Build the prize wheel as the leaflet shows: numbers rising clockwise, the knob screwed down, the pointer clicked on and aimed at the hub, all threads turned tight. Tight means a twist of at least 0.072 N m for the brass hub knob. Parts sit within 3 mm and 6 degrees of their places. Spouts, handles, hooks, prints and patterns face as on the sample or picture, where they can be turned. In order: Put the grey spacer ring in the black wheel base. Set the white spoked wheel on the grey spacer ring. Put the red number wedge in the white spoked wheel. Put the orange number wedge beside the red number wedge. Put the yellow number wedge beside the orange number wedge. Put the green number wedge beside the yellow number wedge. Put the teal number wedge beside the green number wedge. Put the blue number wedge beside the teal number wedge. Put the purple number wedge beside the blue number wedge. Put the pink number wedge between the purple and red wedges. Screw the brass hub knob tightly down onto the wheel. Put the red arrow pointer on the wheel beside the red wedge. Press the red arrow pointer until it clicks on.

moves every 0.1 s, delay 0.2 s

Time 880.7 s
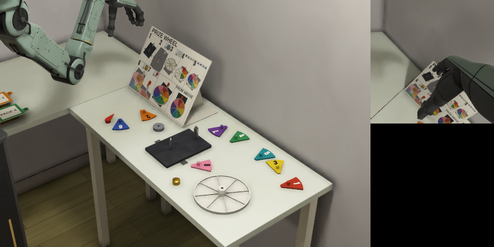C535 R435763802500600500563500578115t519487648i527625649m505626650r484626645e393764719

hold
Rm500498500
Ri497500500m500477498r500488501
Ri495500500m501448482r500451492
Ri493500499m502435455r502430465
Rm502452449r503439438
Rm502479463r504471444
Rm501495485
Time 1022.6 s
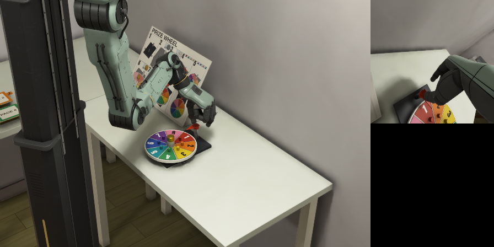C535 R514817715499600500594500465021t519528649i520584651m508552590r486548580e453760641

hold
hold
hold
R499505500
R499509500
R500511500
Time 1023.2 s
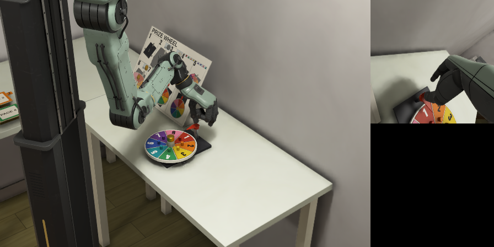C535 R515817716500600500594500465021t519528649i520584651m508552590r486548580e454759642

R500511500
R500515498t501501500
R500518498t502501500
R500518497
R500517497t504500501
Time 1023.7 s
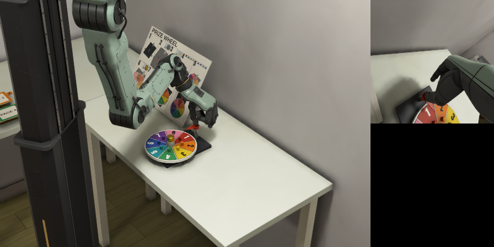C535 R515820716500600501594501465021t517528648i520584651m508552590r486548580e454759643

R500510497
R499502498t505500501
R496496500t504500501
R490492503t503500501
R485495505t499500500
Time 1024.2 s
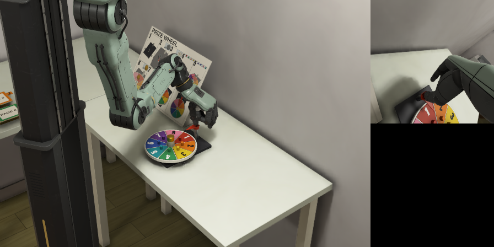C535 R515820716498600501594502465020t520529648i520584651m508552590r486548580e454759642

R484504505
R490511503t498500500
R498513502
R500509501
hold
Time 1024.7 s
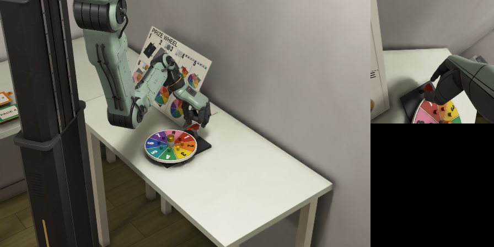C535 R509821718500600500594500465021t520529649i520584651m508552590r486548580e452759643

R500500499
hold
hold
hold
Rt500505500i501494500
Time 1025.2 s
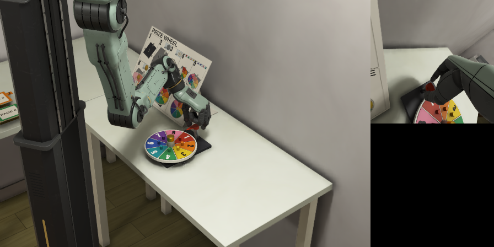C535 R509823718500600500594500465021t520529649i520584651m508552590r486548580e452759643

Rt500506500i501493500
Rt500506500i501493500
Rt499505500i500493500
Rt499500500i500493500
Ri501493499
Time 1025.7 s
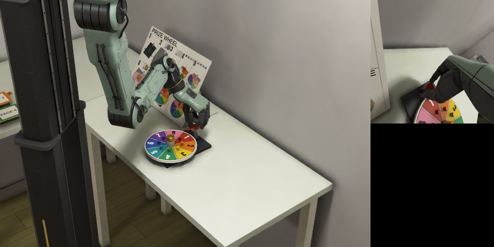C535 R509823718500600500594500465013t520534649i521578651m508552590r486548580e452759643

R500500500t500505498i501495498
Rt501510497i501493497m500500497r500500497
Rt501511498i501493498m500499496r500500496
Ri501492498
R500499500t500510498i501490498m500500496r500500497
R500497500t500511497i502489497m500500496r500500497
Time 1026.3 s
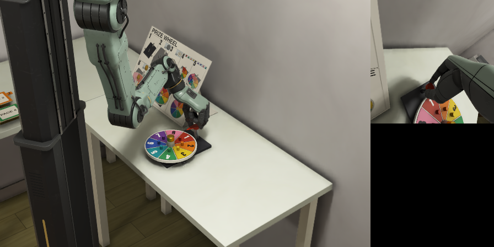C535 R509823718500600500594500465009t520535649i521574650m508552587r486549577e452759643

Rm500500496r500500497
Ri502489496m500500496r500501497
Rm500500496r500501497
Rm500500496r500501497
hold
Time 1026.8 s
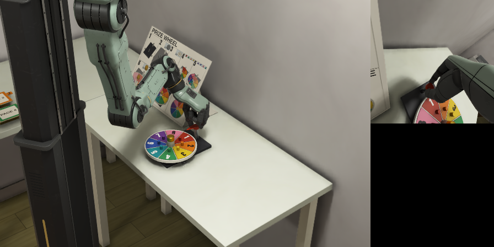C535 R509822718500600500594500465008t520536649i521574651m508552582r486549573e452759643

Rm500501497r500501497
hold
Rt500505499i501494499m500500499r500500499
R500499500t500501500i501500500m500499502r500499502
R500500500t500499500i500501500m500499502
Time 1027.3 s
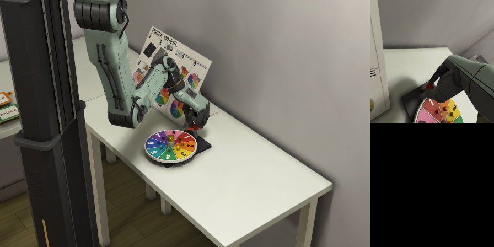C535 R509822718500600500594500465009t520536649i521574650m508553577r486550569e452759643

hold
Rt500499500i499500500
Rt500499500i500501500
Rt500495499i499505499
Rt500493499i499509499m500500503r500499504
R500495499t500490500i499511500m500500508r500499507
R500486500t500491500i499510500r500499507
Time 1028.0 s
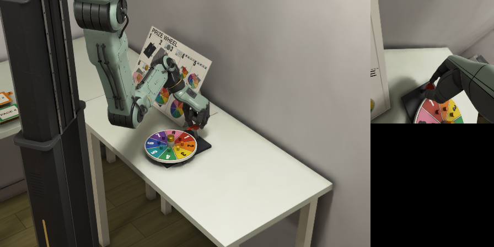C535 R509822718500600500594500465012t520533649i521577651m508552578r486549570e452759643

R500475499500499500500m500500505r500500505
R500464497500498500500m500500503r500500503
R502457492500495500500m500500503
R503454486500491500500m500501503
R504455478499486500500
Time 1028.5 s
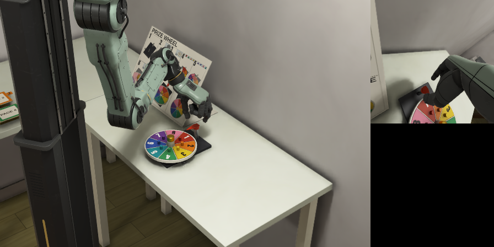C535 R509814718500600500594500466030t520522648i519590650m508552586r486548578e452759642

R505459472499482500500
R506465470500480500500
R506473471500480500500
R505485477499483500500
R503500487499488500500
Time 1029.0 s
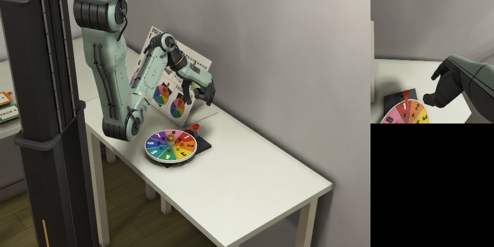C535 R511789706500600501600500494032t520521648i519591650m508553589r486548579e449762629

R501508495500493500500
R500506499500497500500
hold
hold
hold
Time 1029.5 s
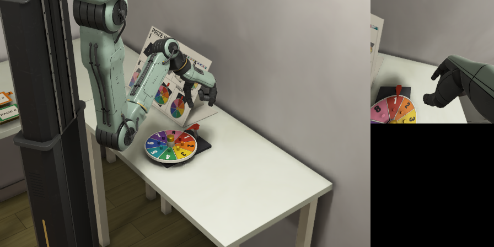C535 R512787699500600500599500514032t520521648i519591650m508553589r486548579e446763620

hold
hold
hold
hold
hold
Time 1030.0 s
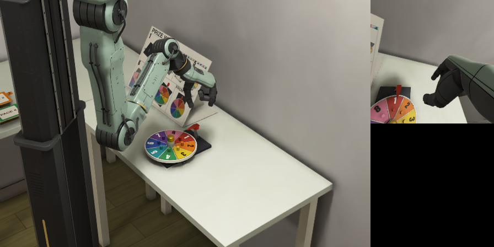C535 R512787699500600500599500514032t520521648i519591650m508553589r486548579e446763620

hold
hold
hold
hold
hold
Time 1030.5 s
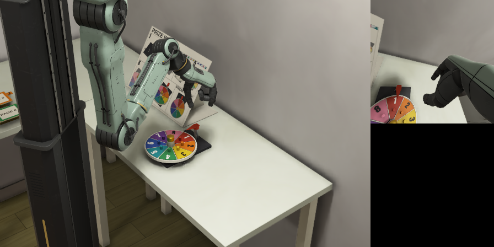C535 R512787699500600500599500514032t520521648i519591650m508553589r486548579e446763620

done
